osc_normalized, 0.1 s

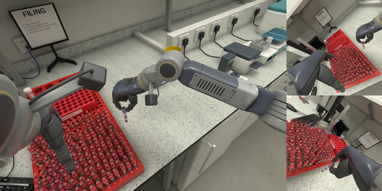R 700 -1 147, 15 14 -98, 71 67 21, 5, tips 15 32 124, 16 58 125, 6 45 63, -10 42 56, -22 42 51. L 581 183 286, 0 0 -100, -100 0 0, 96, tips 15 12 123, 21 -106 124, 4 -106 125, -13 -107 122, -28 -104 102. Camera 351 123 555, 61 -37 -70, -57 -82 -6

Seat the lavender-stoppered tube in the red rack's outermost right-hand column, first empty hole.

[-0.021, 0.051, -0.028, 0.000, 0.000, 0.000, 1.00, 0.000, 0.000, 0.000, 0.000, 0.000, 0.000, 0.000, 0.000, 0.000, 0.000, 0.000, 0.000, 0.000, 0.000, 0.000, 0.000, 0.000, 0.000, 0.000, 0.000, 0.000, -1.00, 0.000, 0.000, 0.000, 0.000, 0.000, 0.000, 0.000, 0.000, 0.000, 0.000, 0.000, 0.000, 0.000, 0.000, 0.000]
